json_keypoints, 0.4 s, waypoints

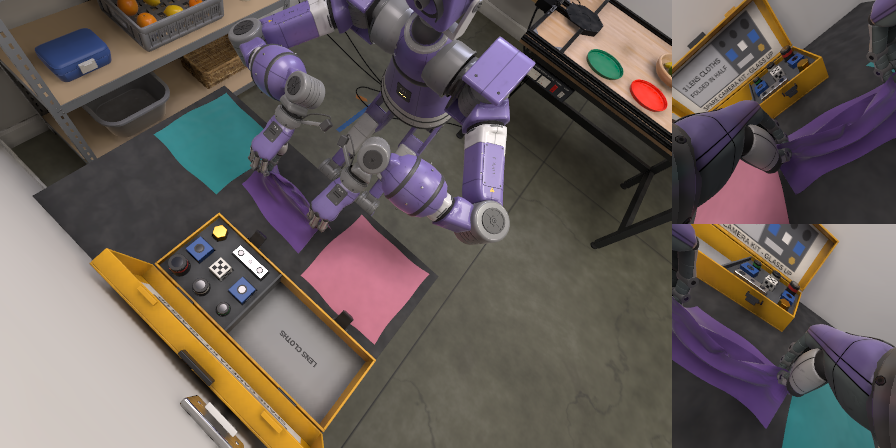R 492 -93 877, 0 0 -100, 100 -5 0, 0, tips 17 50 119, 21 62 126, 4 59 124, -13 56 122. L 500 92 877, -1 0 -100, -100 5 1, 0, tips 17 -48 120, 21 -59 125, 5 -56 124, -12 -54 122. Base. Camera 871 248 1663, -44 -13 -89, -65 73 21
{"right": {"points": [491.4, -92.9, 997.1, 481.9, -92.5, 877.0, 501.9, -93.5, 877.1], "thumb": [17.4, 50.1, 119.3], "index": [21.4, 62.2, 125.5], "middle": [3.6, 59.3, 124.4], "ring": [-12.6, 55.9, 121.9]}, "left": {"points": [500.6, 92.5, 996.6, 489.9, 92.5, 876.7, 509.8, 91.4, 876.5], "thumb": [17.1, -47.7, 120.5], "index": [21.1, -59.5, 125.4], "middle": [4.7, -56.1, 123.8], "ring": [-12.3, -54.2, 121.6]}, "base": [0.0, 0.0, 0.000]}

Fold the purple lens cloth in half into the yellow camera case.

{"right": {"points": [491.6, -92.9, 1001.1, 481.9, -92.5, 881.1, 501.9, -93.5, 881.1], "thumb": [18.5, 67.2, 110.3], "index": [20.2, 42.4, 117.6], "middle": [4.6, 51.4, 121.5], "ring": [-12.6, 55.6, 121.9]}, "left": {"points": [500.6, 92.5, 1000.6, 489.7, 92.6, 880.7, 509.7, 91.6, 880.6], "thumb": [18.9, -67.7, 109.4], "index": [20.0, -41.3, 118.1], "middle": [4.3, -51.0, 121.7], "ring": [-12.3, -54.2, 121.7]}, "base": [-0.1, 0.0, 0.000]}
